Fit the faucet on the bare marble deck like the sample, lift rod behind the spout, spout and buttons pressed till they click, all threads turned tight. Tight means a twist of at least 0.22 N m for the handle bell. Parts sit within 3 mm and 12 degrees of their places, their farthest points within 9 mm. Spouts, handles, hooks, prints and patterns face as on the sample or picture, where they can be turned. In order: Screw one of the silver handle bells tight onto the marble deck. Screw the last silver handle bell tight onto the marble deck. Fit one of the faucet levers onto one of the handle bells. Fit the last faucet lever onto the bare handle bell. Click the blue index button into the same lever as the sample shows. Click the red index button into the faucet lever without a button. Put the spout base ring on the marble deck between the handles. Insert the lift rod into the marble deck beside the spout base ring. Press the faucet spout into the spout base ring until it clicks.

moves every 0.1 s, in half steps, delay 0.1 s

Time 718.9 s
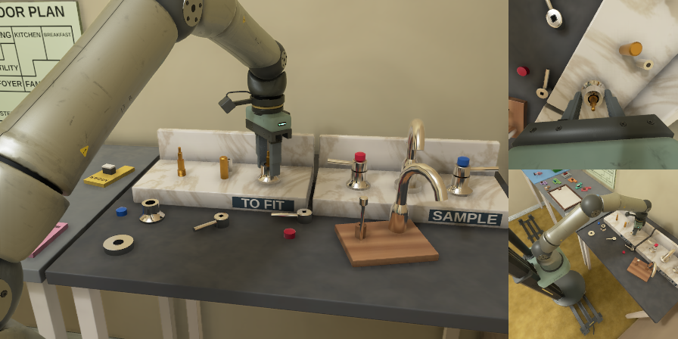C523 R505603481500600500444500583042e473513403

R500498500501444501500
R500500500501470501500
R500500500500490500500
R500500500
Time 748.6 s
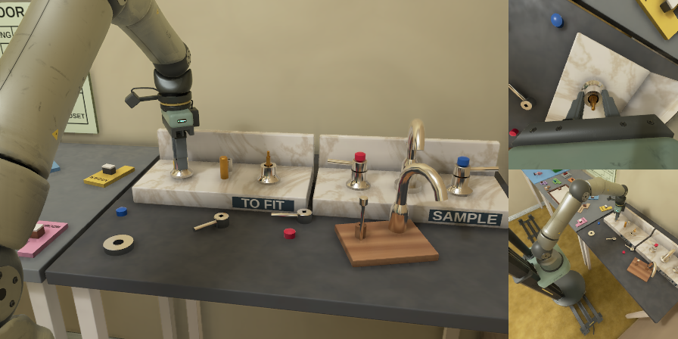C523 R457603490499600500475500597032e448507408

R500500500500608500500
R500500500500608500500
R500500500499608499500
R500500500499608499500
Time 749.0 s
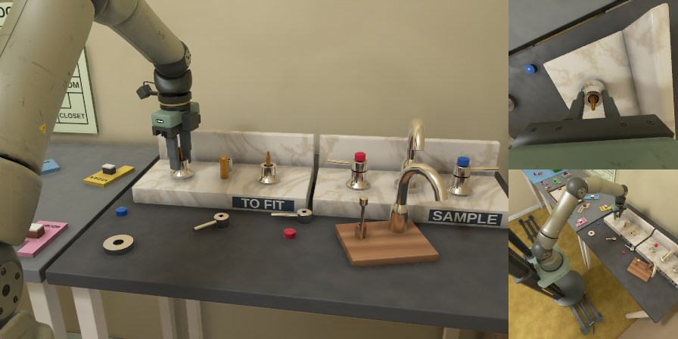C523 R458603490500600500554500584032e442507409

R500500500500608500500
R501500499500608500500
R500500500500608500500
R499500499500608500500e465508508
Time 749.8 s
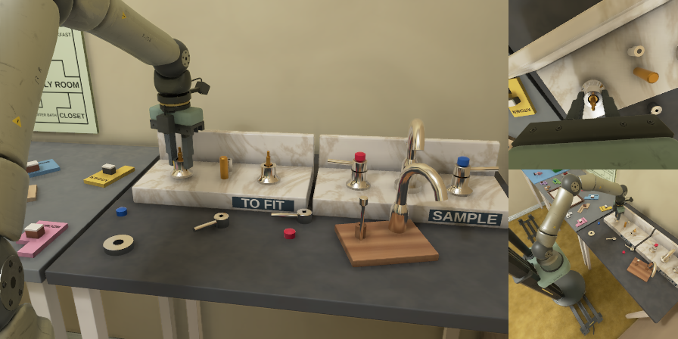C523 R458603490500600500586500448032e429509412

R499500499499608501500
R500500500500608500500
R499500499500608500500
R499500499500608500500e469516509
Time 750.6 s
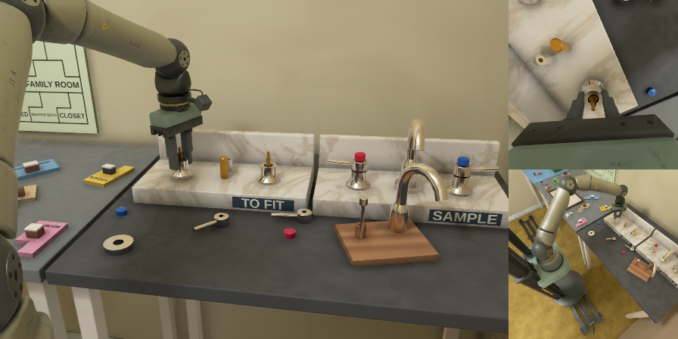C523 R458603490500600500434500425032e417515415

R500500500500608500500e473520505
R500500500500604500500
R500500500500584500500
R500500500500558500510
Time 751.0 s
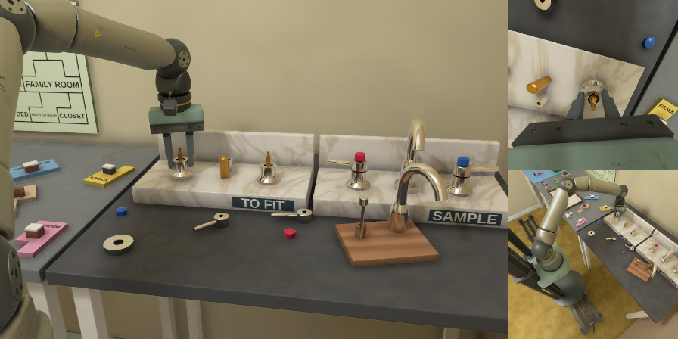C523 R458603490500600500400500493032e412519416

R500500500500530500500
hold
hold
R500500500500494500500
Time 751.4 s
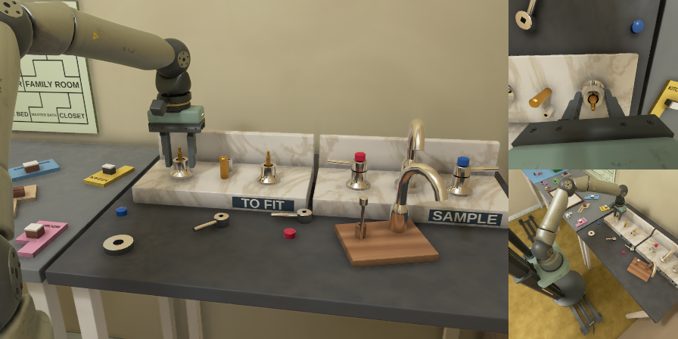C523 R457603490500600500401500513042e411521417

R500500500500470500500
R501500499500442500500
R501500499500416500500e511486494
R500500500500400500500
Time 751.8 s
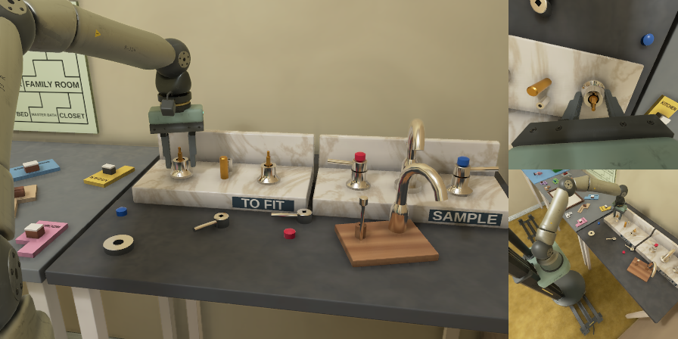C523 R458603490500600500401500490042e412519416

R499500501500394500500
R500500500500392500500
R500500500500392500500
R500498500500392500500
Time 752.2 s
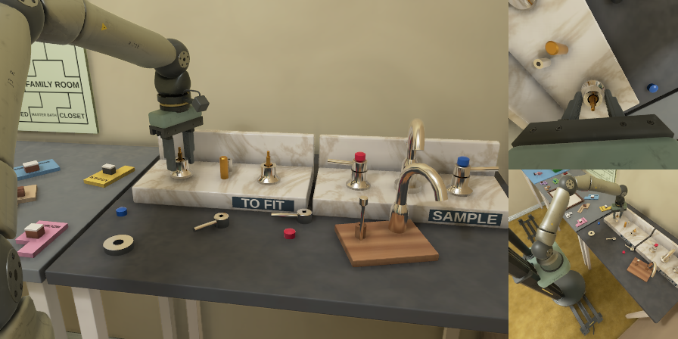C523 R457603490500600500445500416042e417515415

R500498500500392500500e524486492
R500500500500392500500
R500500500499392501500
R500500500499392501500
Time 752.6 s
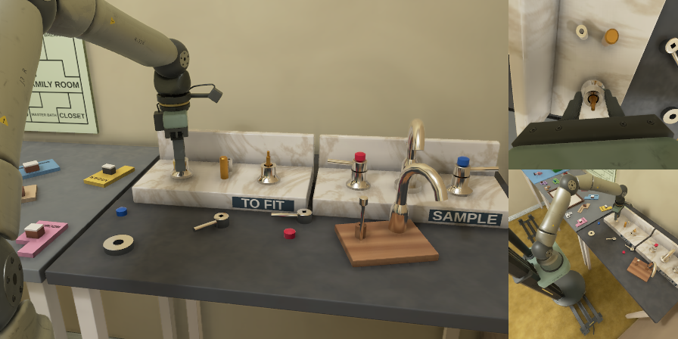C523 R457603490500600500524500403042e422512413

R500500500500392500500
R500500500500392500500
R501500499500392500500e524490495
R500500500500392500500
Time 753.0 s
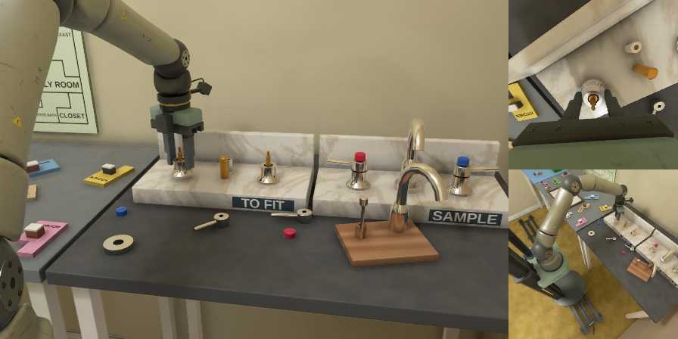C523 R458603490500600500587500451042e429509412

R497500500500392500500
R500500500500392500500
R501500499500392500500
R501500499500392500500
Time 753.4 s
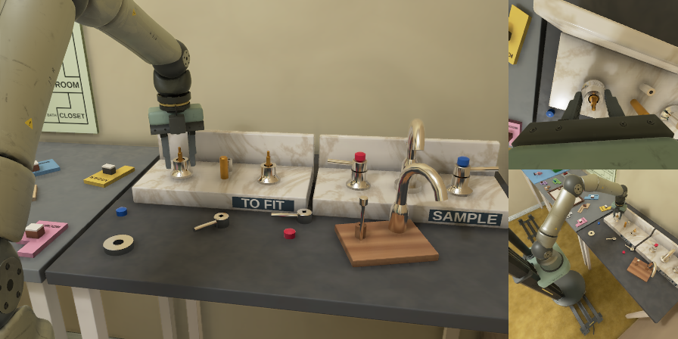C523 R457603490500600500598500521042e435507410

R500500500500392500500
R500500500500392500500e523500497
R500500500500392500500
R499500501500392500500
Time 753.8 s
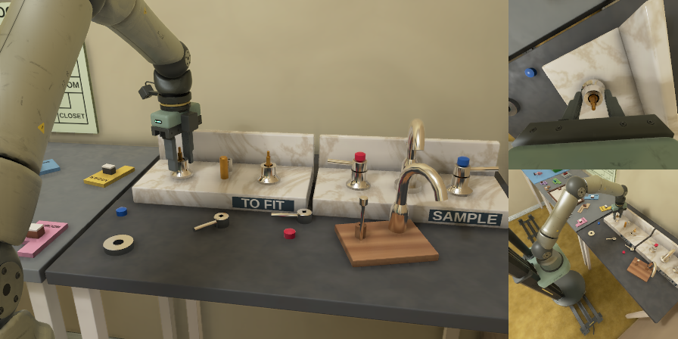C523 R458603490500600500542500591042e441507409

R501500501500392500500
R500500500500392500500
R500500500500394500500
R500500500500392500500
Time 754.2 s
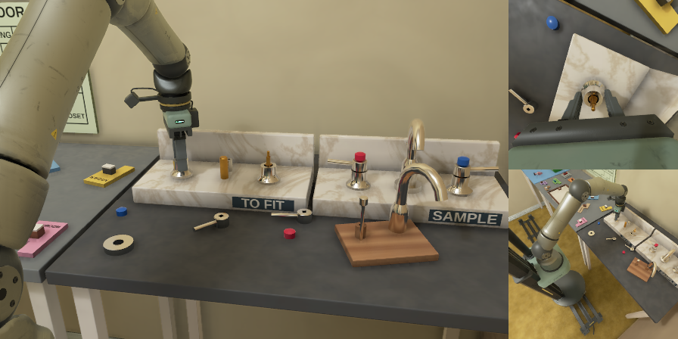C523 R457603490500600500472500596042e448507408

R500500500500392500500
R500500500500396500500
R500500500500416500500
R500500500500442500500
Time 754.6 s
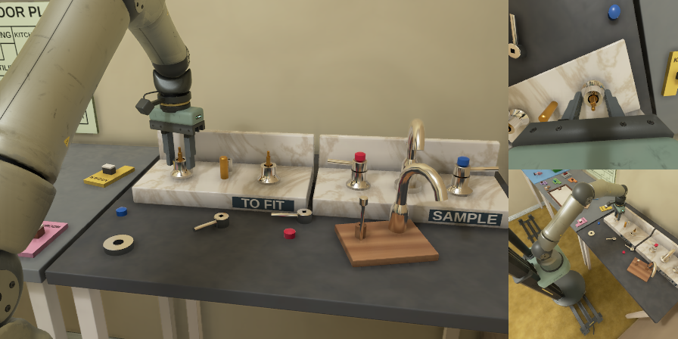C523 R457603490500600500408500539042e454508407

R500500500500472500500
R500500500500492500500
hold
R500500500500500500460
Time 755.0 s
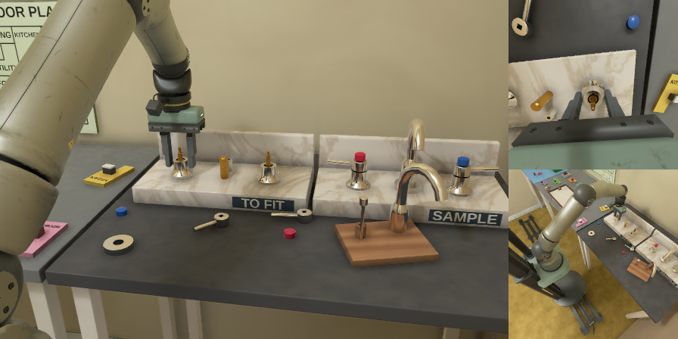C523 R457603490500600500402500520042e456509407

R500500500500500500460
R500500500500500500469
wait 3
R500500500500530500500
R500500500500562500500
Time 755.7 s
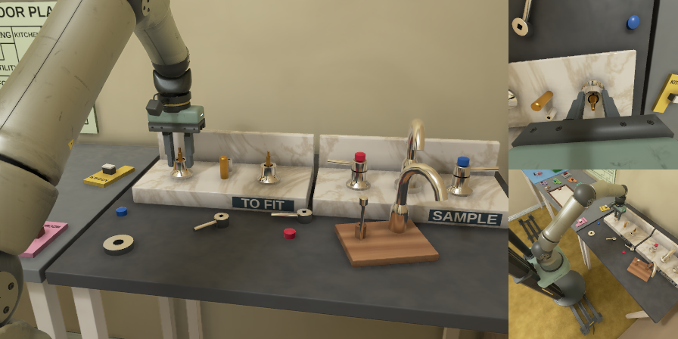C523 R458603490500600500402500520031e456509407

R500500500500586500500e470494505
R500500500500600500500
R500500500500606500500
R500500500500608500500
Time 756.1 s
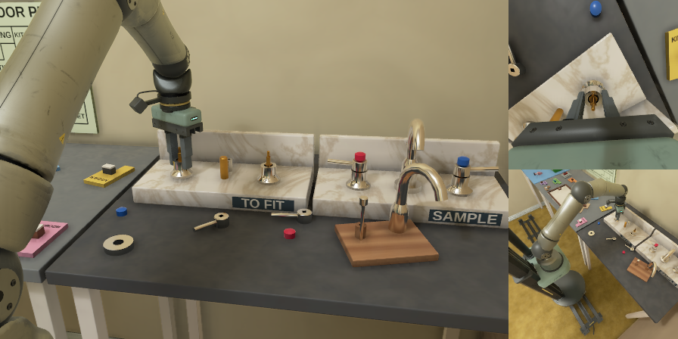C523 R458603490500600500431500572031e451507408

R500500500500608500500
R500500500500608500500
R500500500500608500500
R500500500500608500500
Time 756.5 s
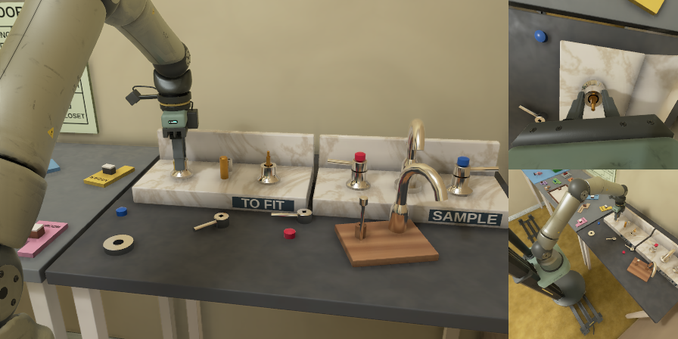C523 R458603490500600500496500600031e445507409

R500500500500608500500
R500500500500608500500e465502505
R500500500500608500500
R500500500500608500500
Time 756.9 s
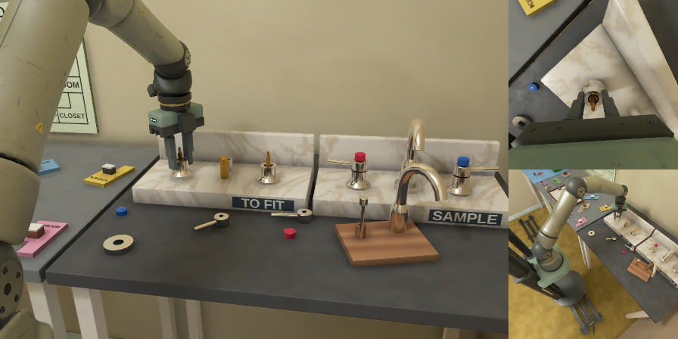C523 R458603490500600500577500564031e439507410

R500500500500608500500
R500500500500608500500
R500500500500608500500
R500500500500608500500
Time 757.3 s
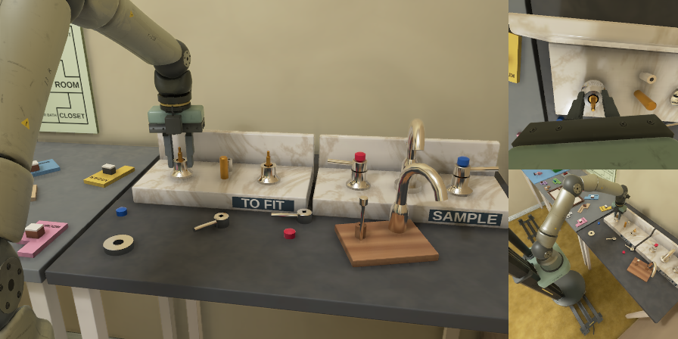C523 R458603490500600500600500497031e432508411

R500500500500608500500
R499500499500608500500e465512508
R499500499500608500500
R500500500500608500500
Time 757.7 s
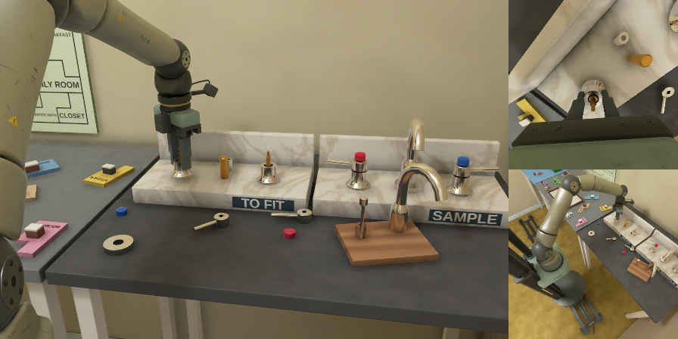C523 R458603490500600500558500418031e426510412

R500500500500608500500
R500500500500608500500
R499500499500608500500
R499500499500608500500
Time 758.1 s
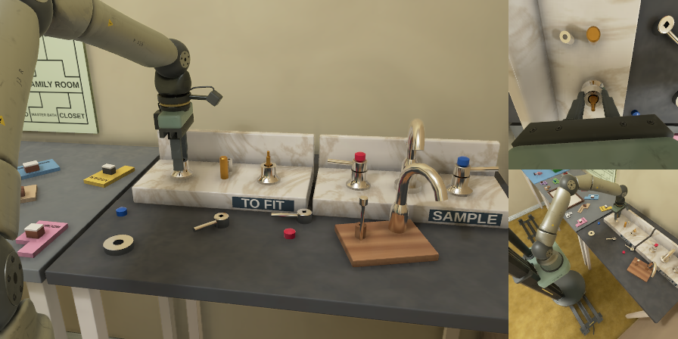C523 R458603490500600500480500402031e420513414

R500500500500608500500
R500500500500608500500e472522509
R500500500500608500500
R500500500500604500500
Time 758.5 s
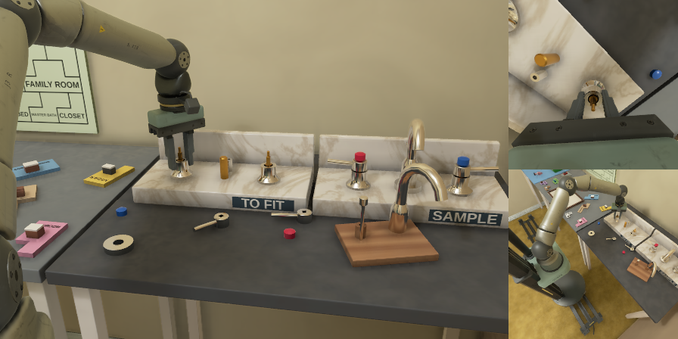C523 R458603490500600500414500448031e414517416

R500500500500584500500
R500500500500558500511
R500500500500530500500
hold
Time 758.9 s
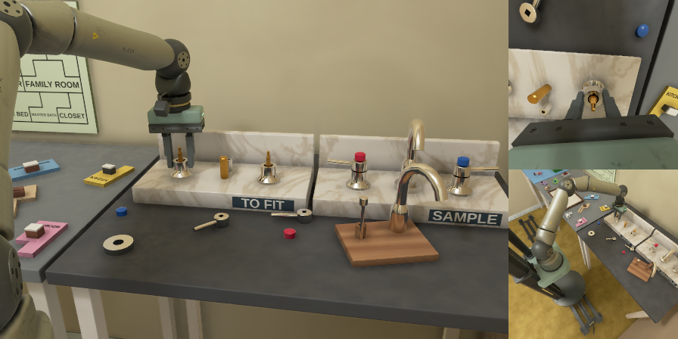C523 R457603490500600500400500508042e411520417

hold
R500500500500494500500
R500500500500470500500
R500500500500442500500
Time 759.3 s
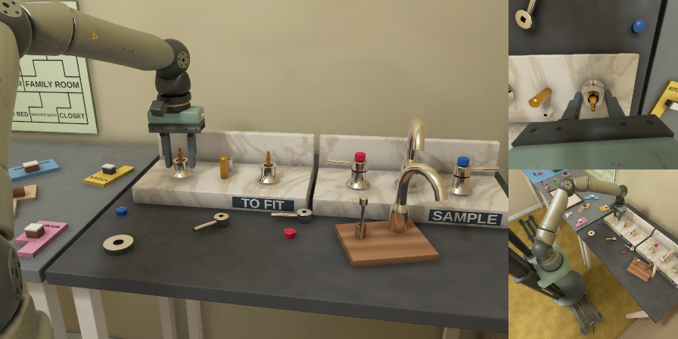C523 R457603490500600500401500512042e411520417

R501500499500416500500e513488495
R501500499500400500500
R500500500500394500500
R500500500500392500500
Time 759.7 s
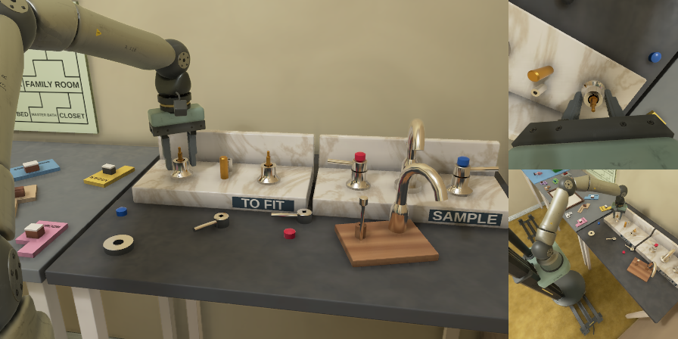C523 R458603490500600500411500454042e414518416

R500500500500390500500
R500500500500392500500
R500500500500392500500
R500500500500392500500e521488495
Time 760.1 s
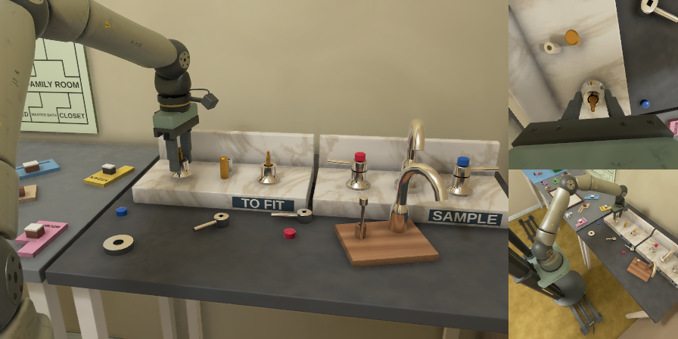C523 R458603490500600500473500404042e420513414

R500500500500392500500
R499500499500392500500
R501500499500392500500
R500500500500392500500
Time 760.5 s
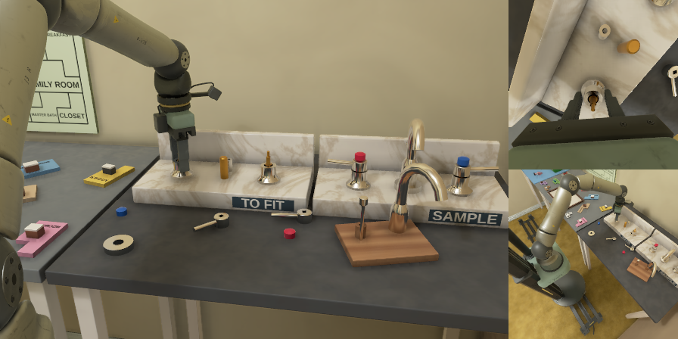C523 R457603490500600501543500410042e425510413

R499500501499392499500
R500500500499392499500
R500500500500392500500
R500500500500392500500
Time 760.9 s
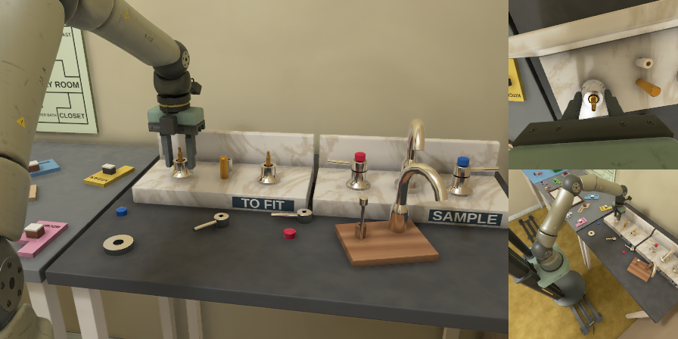C523 R457603490500600500598500480042e432508411

R500500500500392500500e524496495
R500500500500392500500
R500500500500392500500
R500500500500392500500
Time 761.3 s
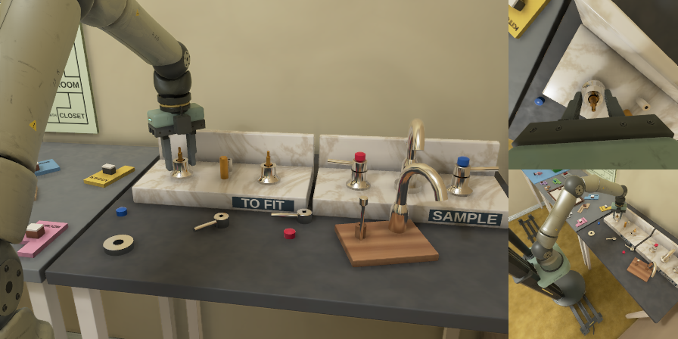C523 R457603490500600500581500558042e438507410

R500500500500392500500
R500498500500392500500
R500498500500392500500
R500500500500392500500
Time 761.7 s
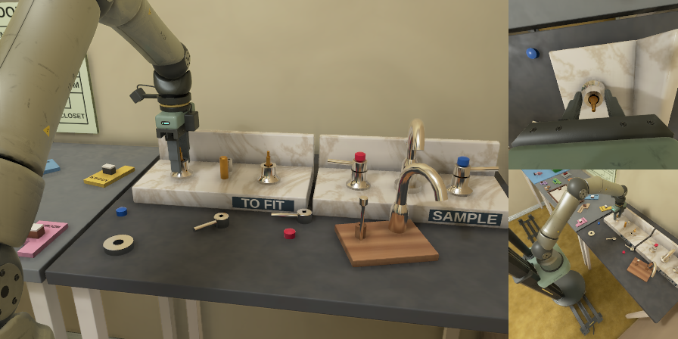C523 R457603490500600500523500597042e445507409

R500502500500392500500
R500500500500392500500e523504497
R500500500500392500500
R500500500500396500500
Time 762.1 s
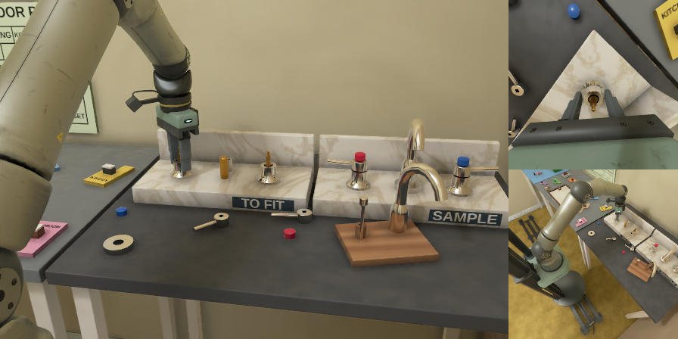C523 R458603490500600500436500577042e451507408

R503500500500418500500
R500500500500444500500
R500500500500470500500
hold
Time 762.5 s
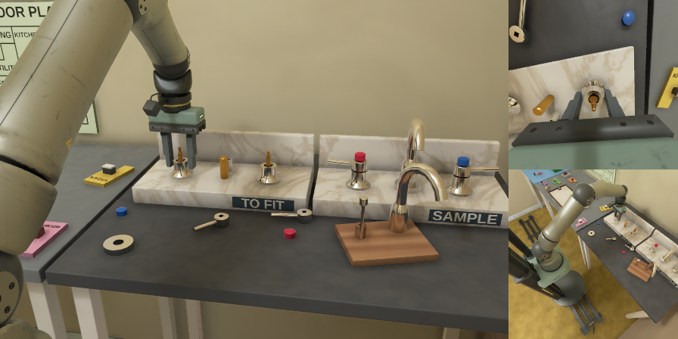C523 R458603490500600500403500525042e456508407

hold
R500500500500502500460
R500500500500500500460
R500500500500500500467
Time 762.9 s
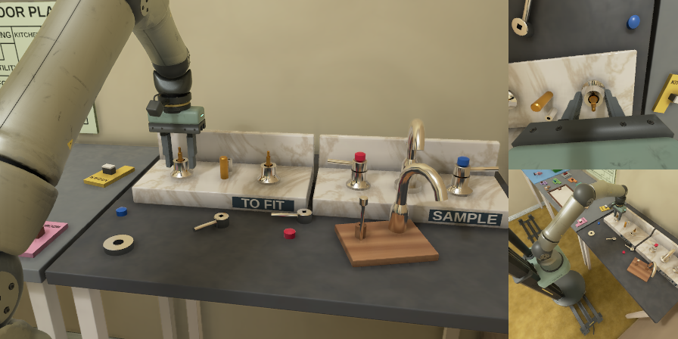C523 R458603490500600500402500521042e456509407

R500500500
hold
hold
R500500500500528500504
R500500500500560500500
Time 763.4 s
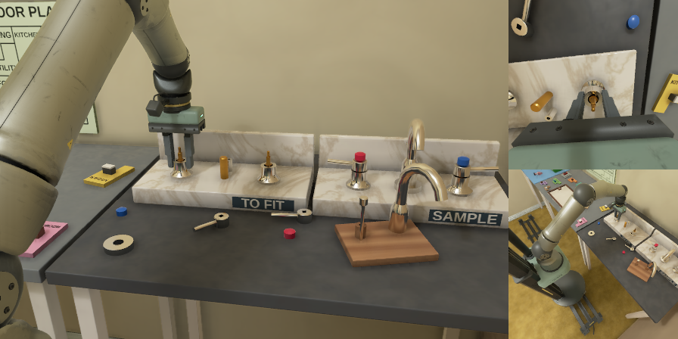C523 R458603490500600500403500523031e456509407

R500500500500582500500
R500500500500596500500
R500500500500604500500
R500500500500606500500
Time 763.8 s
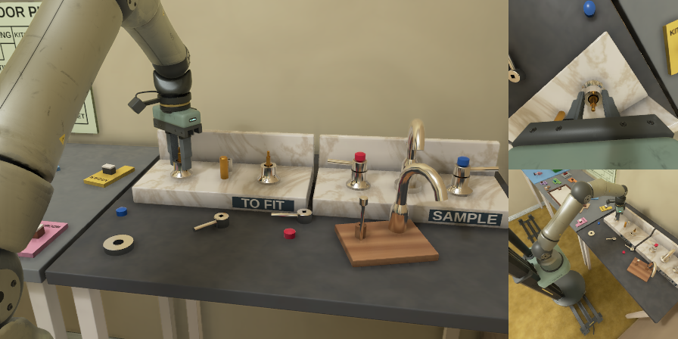C523 R457603490500600500437500577031e452508408

R500500500500604500500e466496507
R500500500500604500500
R500500500500604500500
R500500500500604500500
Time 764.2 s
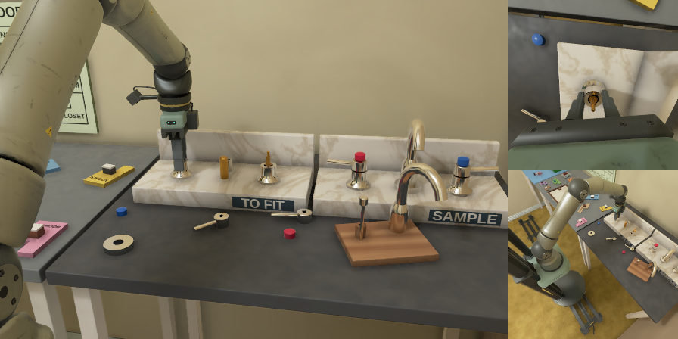C523 R457603490500600500511500599031e445507409

R500500500500604500500
R501500499500604500500
R501500499500604500500
R500500500500604500500
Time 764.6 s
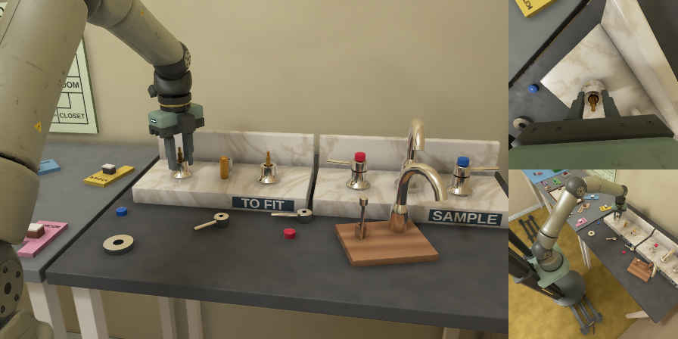C523 R457603490500600500572500570031e439507410

R500500500500604500500
R499500499500604500500e466506507
R500500497500604500500
R500500497500604500500
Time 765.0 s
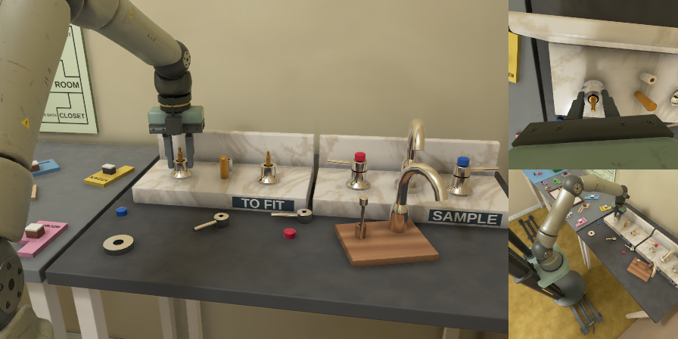C523 R458603490500600500599500488031e433508411

R500500497500606500500
R499500499500604500500
R499500499500604500500
R499500499500604500500
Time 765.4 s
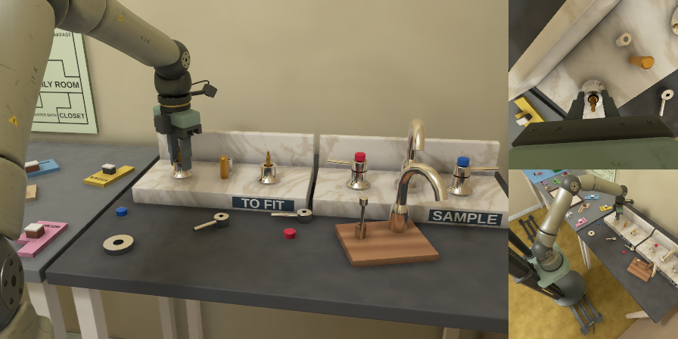C523 R458603490500600500561500421031e427510412

R499500499500604500500e469516509
R499500499500604500500
R499500499500604500500
R499500499500604500500
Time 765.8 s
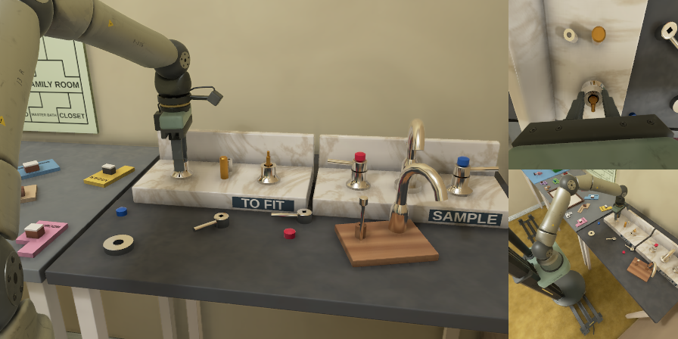C523 R458603490500600500487500401031e421513414

R499500499500606500500
R501500499500604500504
R501502499500584500504
R501502499500558500504
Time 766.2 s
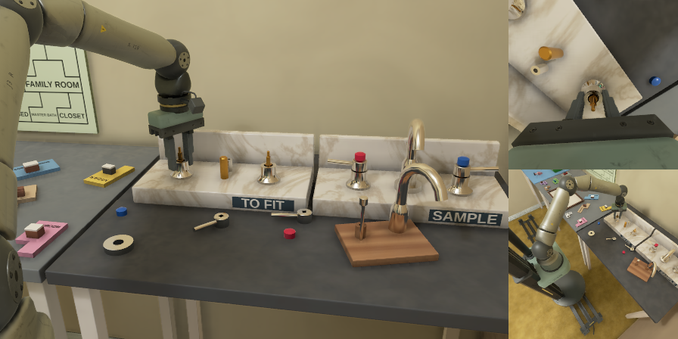C523 R458603490500600500423500437032e416516415

R500502500500532500500
hold
hold
hold
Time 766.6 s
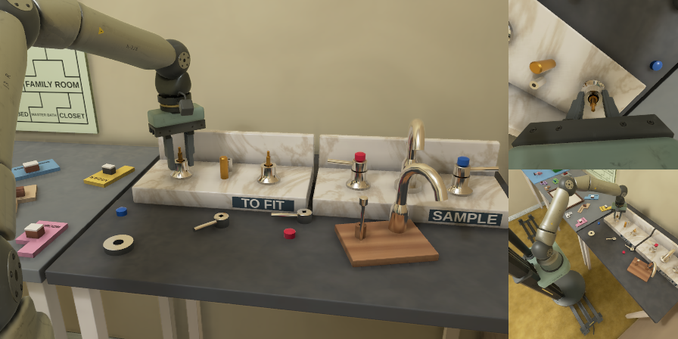C523 R458603490500600500413500451032e414517416

hold
R501502499500504500513
hold
R500500500
hold
